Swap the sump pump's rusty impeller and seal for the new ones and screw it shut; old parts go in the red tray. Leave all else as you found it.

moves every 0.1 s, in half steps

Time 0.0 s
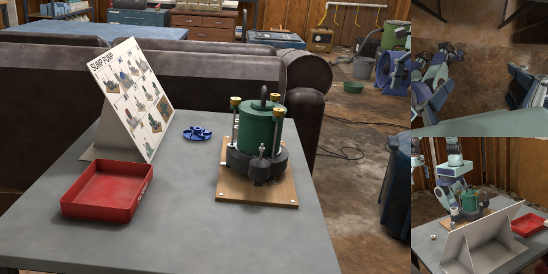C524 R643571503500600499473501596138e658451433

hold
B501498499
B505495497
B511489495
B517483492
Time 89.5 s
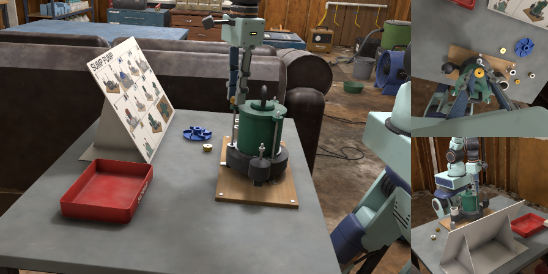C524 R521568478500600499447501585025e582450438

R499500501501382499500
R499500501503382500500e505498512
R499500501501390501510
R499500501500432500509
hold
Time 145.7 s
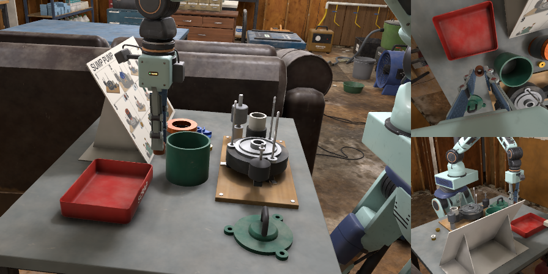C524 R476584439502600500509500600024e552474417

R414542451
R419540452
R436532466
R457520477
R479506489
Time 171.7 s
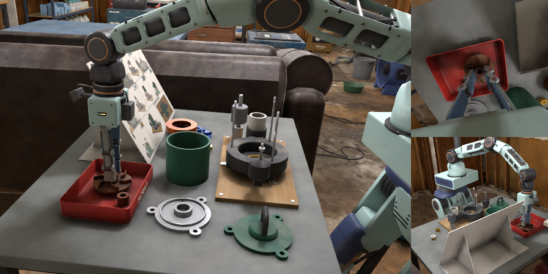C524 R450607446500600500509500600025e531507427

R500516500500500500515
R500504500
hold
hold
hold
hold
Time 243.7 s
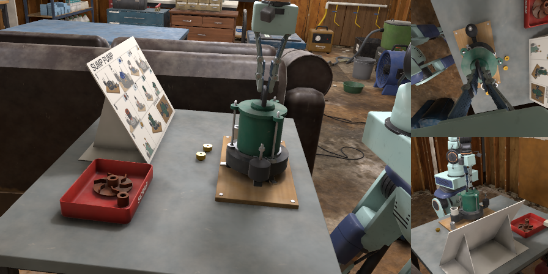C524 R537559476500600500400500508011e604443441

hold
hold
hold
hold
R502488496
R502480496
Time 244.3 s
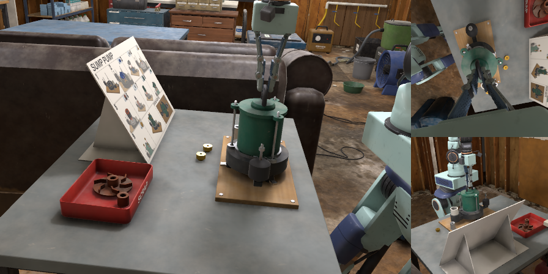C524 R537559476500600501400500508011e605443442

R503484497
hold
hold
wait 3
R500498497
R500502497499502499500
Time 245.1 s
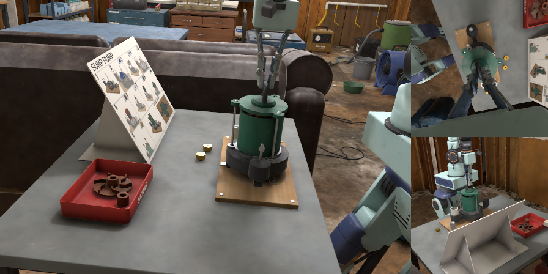C524 R538557476500600500400500507011e607443443

R500506497
R499508499
R500510500500500500500
R500510500
R501510499
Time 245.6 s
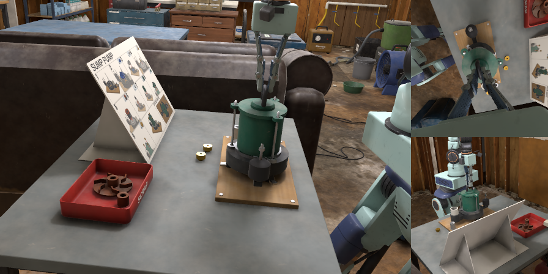C524 R537559475500600500400500509011e604443441

R500498500500500500500
hold
hold
hold
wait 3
R501498499
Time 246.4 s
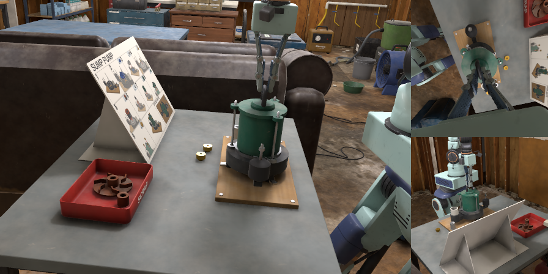C524 R537559476500600500400500509011e604443441

R501502499
R501504499
R501504499
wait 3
R503504497
R502504496
hold
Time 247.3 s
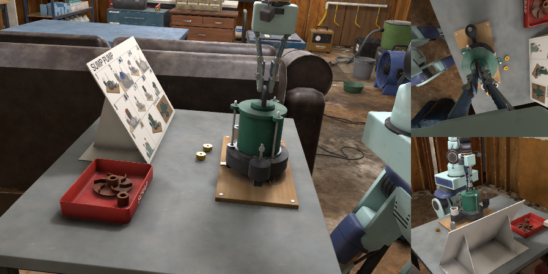C524 R537559476499600499400499509011e604444441

R499504496
R499504499
hold
R501504499
hold
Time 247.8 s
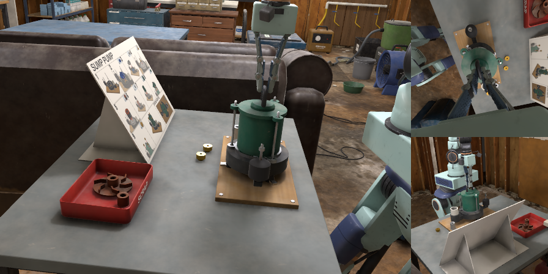C524 R537560476500600499400500509011e603444441

R503504500
R504504499
hold
R504504496
R506504495
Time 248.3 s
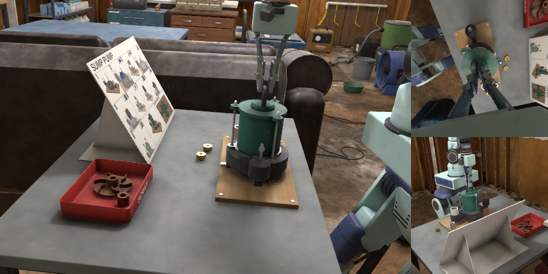C524 R537560476499600499400499509011e604443441

hold
R505504493
R503504492
R502504490
hold
R499504490
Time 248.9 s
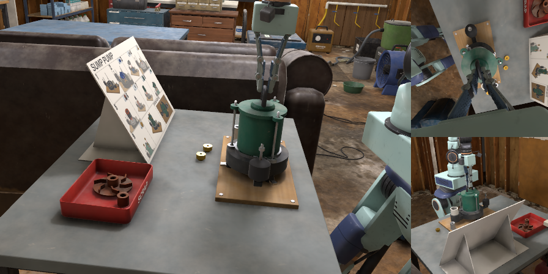C524 R537560476499600500400499509011e604443441

hold
R499504493
R499504496500498500500
R500504500
R500504503
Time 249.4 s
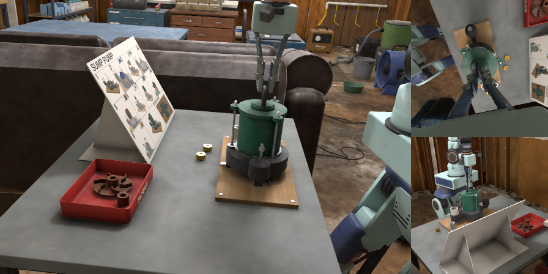C524 R537560476499600500400499509011e604444441

hold
R501502501501500499500
R500502500501502499500
R500504500
hold
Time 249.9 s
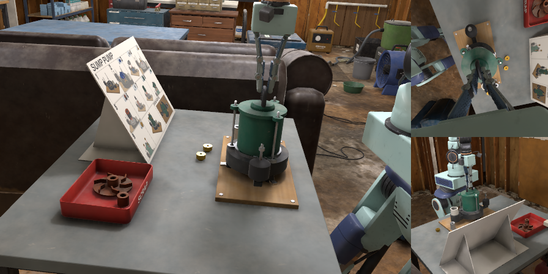C524 R537560476500600499400500509011e603444440

R500506500
R500506500501498499500
R500506500500498500500
R500506500497498500500
R500504500
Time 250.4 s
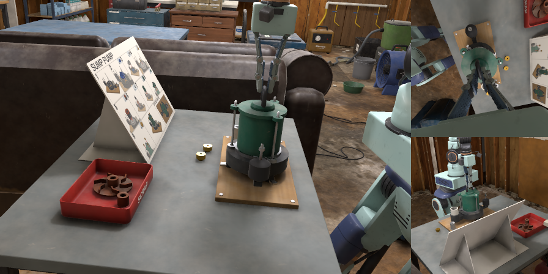C524 R537560476500600498400500509011e602444440

hold
R500504500497500500500
hold
R500502500
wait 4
R499504501
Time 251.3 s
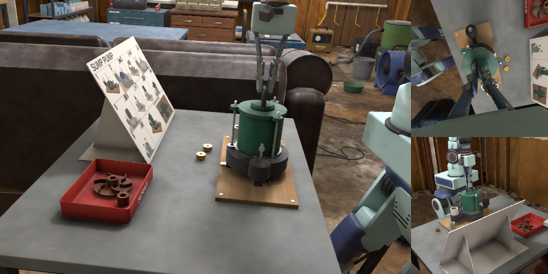C524 R537560476500600498400500509011e602444440

R500504503
R501502504
hold
R503502506
hold
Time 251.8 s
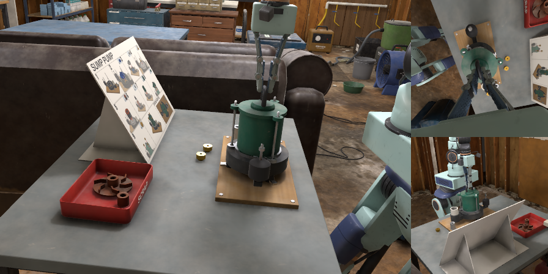C524 R537560477500600497400500509011e602444440

R504504502
R506504500
R507502499
R509502498
R510504496
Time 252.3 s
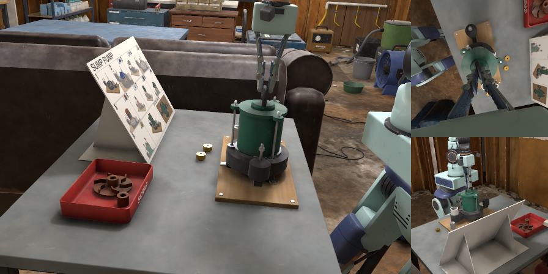C524 R538560477499600498400499509011e603444441

hold
R513504494
R513504491
R515504492
R512504492
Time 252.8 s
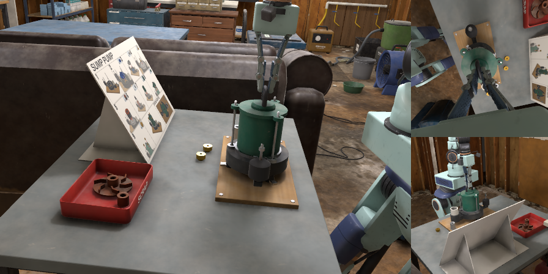C524 R538560476498600498400499509011e605443442

R507504493
R504504496
R501504499
R499504499
R499504499
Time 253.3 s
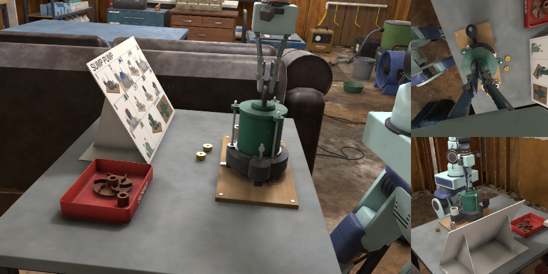C524 R538560476500600497400500509011e603444440

R501504499
hold
R503502497
hold
R501504499
hold
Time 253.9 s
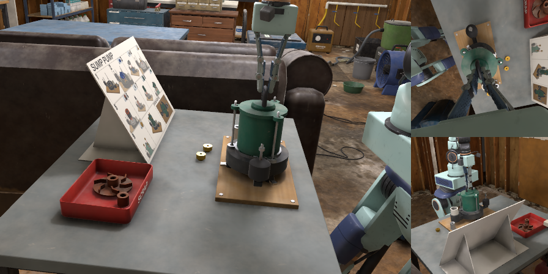C524 R538560476500600497400500509011e603444441

R501504499500498500500
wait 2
R500502497
hold
R500504494
R499504493
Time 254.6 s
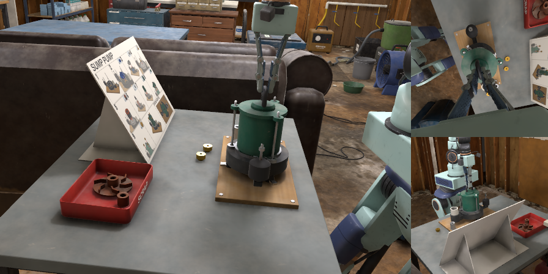C524 R537560476499600497400500508011e603444441

R497502494
R496504493
hold
R495502494
R492502494
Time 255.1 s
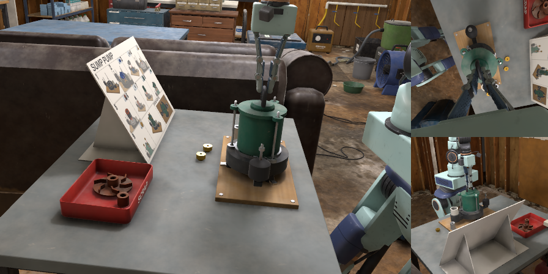C524 R537560476500600498400500509011e602444440

hold
R490504495
R487504495
R486502497
R489502499
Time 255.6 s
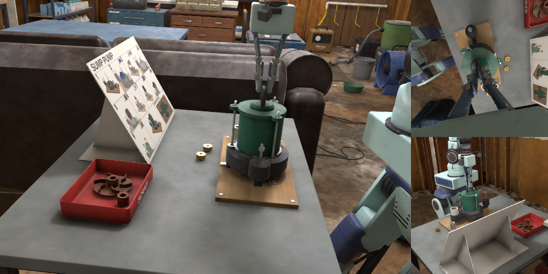C524 R537560476501600498400501509011e600444439

R493502498499498501500
hold
R492502500
R490500501
R489496502
R490496504
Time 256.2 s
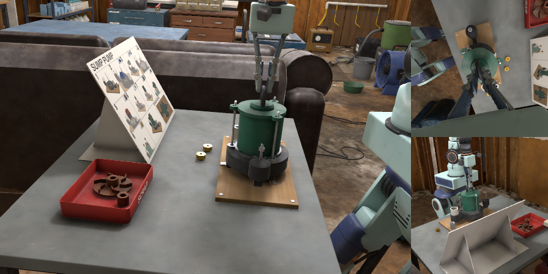C524 R537560476501600497400502509011e599444439

R488498505
R490500507
R491502505
R494502505
R495502507501500501500
R497502506501502501500
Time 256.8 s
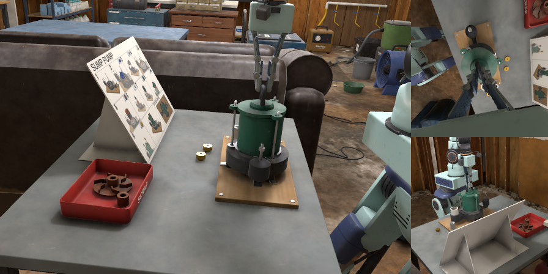C524 R536559477501600496400502509011e599444439

R500502503501504501500
R501502501
hold
R500502500500498500500
R499502501
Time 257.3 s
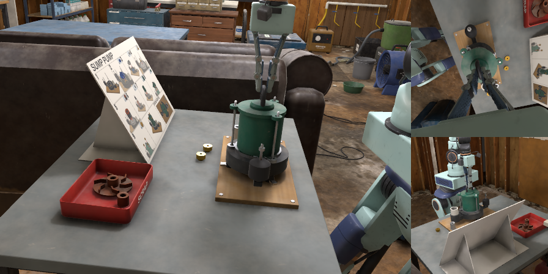C524 R537560477500600497400501510011e601444440

R499502501500496500500
R499504501500496500500
hold
R500506500
R500506500500500500500
R500504500500504500500
R500504500500506500500
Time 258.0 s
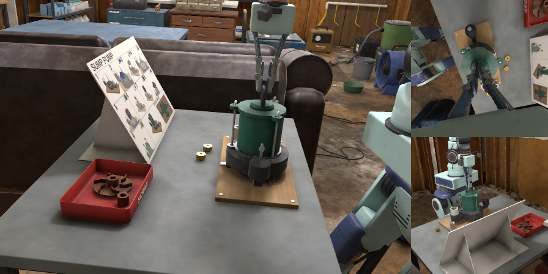C524 R537560477500600497400501510011e601444440

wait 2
R501504501
R503504503
hold
R504502502
R507502502
R507504502
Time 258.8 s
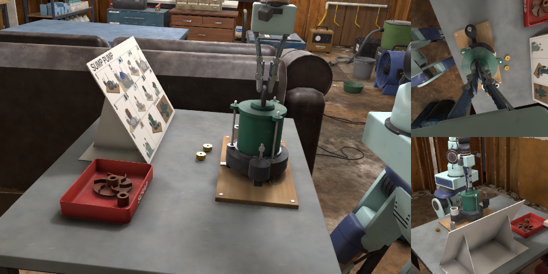C524 R537560477500600497401500511011e602444440

R507504502
R507504499
R509504498
R509502498
R507504496
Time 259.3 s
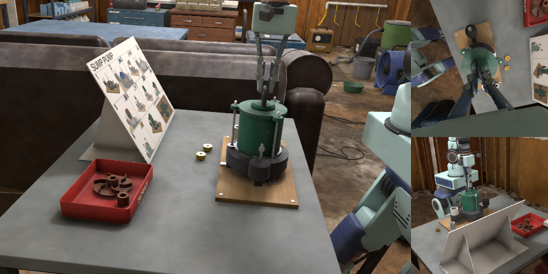C524 R538560476500600497401500510011e603444441

R507504493
R508504490
hold
R506504489
R505504487
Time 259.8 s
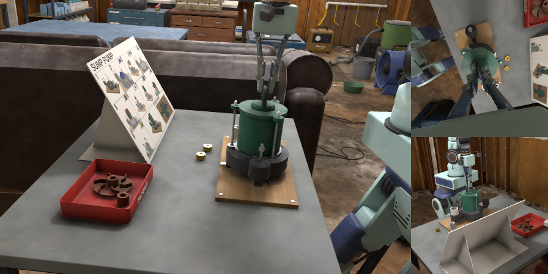C524 R538560476500600498400500510011e604444441

R503504486
R502504487
R501502489499498499500
R499500493499490499500
R499498496497486500500
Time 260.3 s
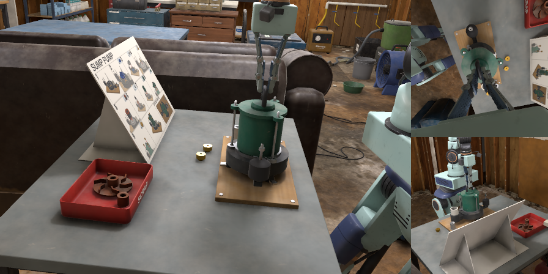C524 R537560476500600498400500507011e603444441

R499498499497486500500
R500502500497496500500
R501502501499502499500
R501502501500510500500
R501502501500514500500
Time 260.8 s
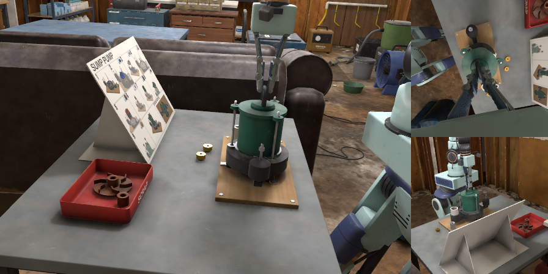C524 R537560476500600497400500510011e601444440

R499504499500510500500
R499504499
R500504500500498500500
R500504500500496500500
R500504500500492500500
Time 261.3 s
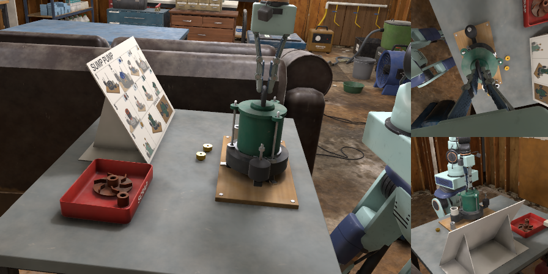C524 R537560476500600497401500510011e601444440

hold
R499504499
R497502500
R496502501
R494504503
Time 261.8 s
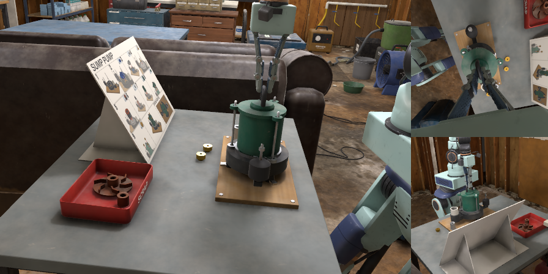C524 R537560476500600497400501508011e601444440

hold
R497504506
R495502507
R495502510
R498504510
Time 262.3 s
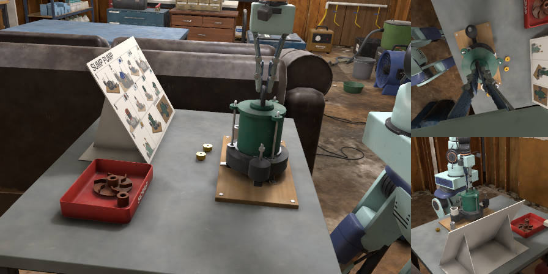C524 R537560477501600496400501509011e600444440

R499504511
hold
R498502510503500500500
R500502508
R501502507503502500500
R501502504
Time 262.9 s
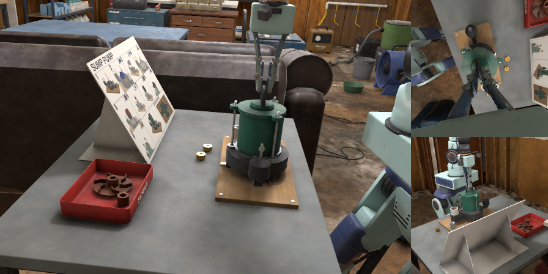C524 R537560477501600496400501509011e600444440

hold
R500502503
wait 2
R501502501
R503500500
hold
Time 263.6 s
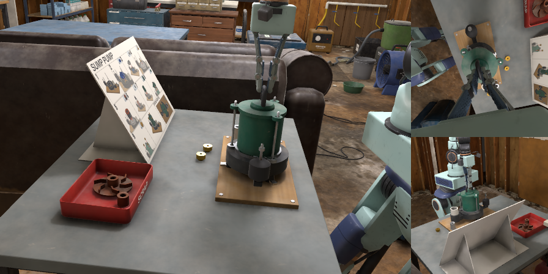C524 R537560477500600497400501510011e601444440

R500500500
hold
hold
R500502500500500500527
hold
hold
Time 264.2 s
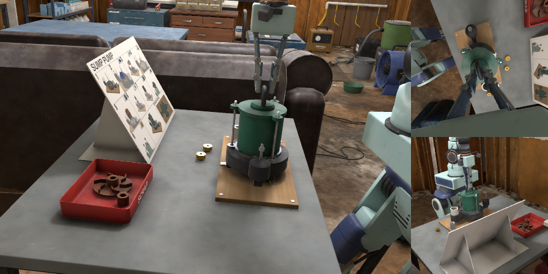C524 R537560477500600497400501510024e601444440

hold
hold
hold
R500488500
R500468500501500501500
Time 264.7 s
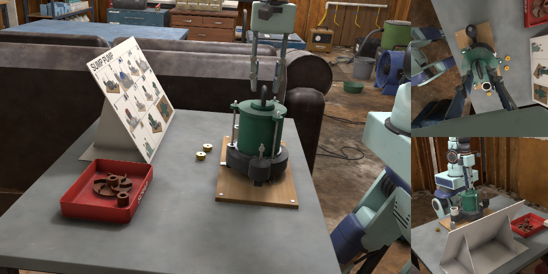C524 R537558477500600497400501510038e602444440

R496452501
R490446504
R471460510500500500504
R454488518
R435516524501500499500
